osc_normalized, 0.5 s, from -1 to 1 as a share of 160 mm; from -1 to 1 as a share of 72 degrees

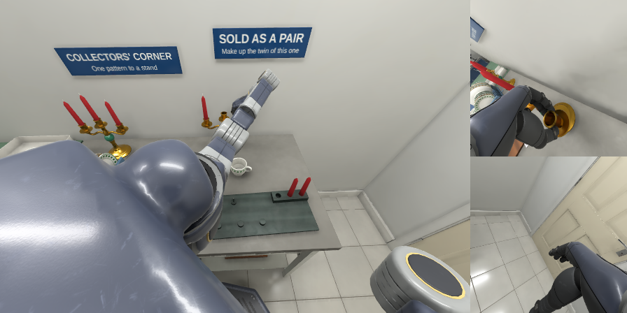R 398 -338 192, 0 0 -100, 100 0 0, 96, tips 15 -12 123, 21 106 124, 4 106 125, -13 107 122, -28 104 102. L 519 642 186, -1 0 -100, 46 -89 0, 23, tips 15 -27 124, 24 -67 126, 6 -64 125, -10 -40 64, -21 -39 58. Base. Head 55 46. Camera 80 68 663, 39 57 -72, 82 -57 0

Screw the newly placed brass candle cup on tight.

[-0.002, 0.001, 0.001, 0.000, 0.000, 0.000, -1.00, 0.000, 0.000, 0.000, 0.000, 0.000, 0.000, 0.000, 0.000, 0.000, 0.000, 0.000, 0.000, 0.000, 0.000, 0.000, -0.001, 0.002, -0.002, -0.001, 0.000, -0.563, 0.83, 0.001, -0.021, -0.006, -0.003, 0.006, -0.003, 0.000, 0.008, -0.002, 0.001, 0.001, -0.025, 0.002, -0.007, -0.014, 0.000, 0.000, 0.000, 0.000, 0.000]
